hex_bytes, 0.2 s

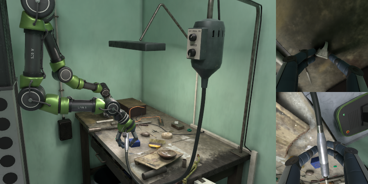R -54 556 1089, 0 98 21, -100 0 -2, 18, tips 0 -17 144, 12 18 146, -12 19 146. L -229 625 1721, 0 100 0, 30 0 95, 35, tips 0 27 145, 12 -25 147, -12 -25 147. Base. Camera 645, 0 25 97, 100 -1 0

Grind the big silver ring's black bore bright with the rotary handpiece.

800800800800800800F94800800800800800800800800800800800800800800800CAD8007E0800800827800800827800800800800
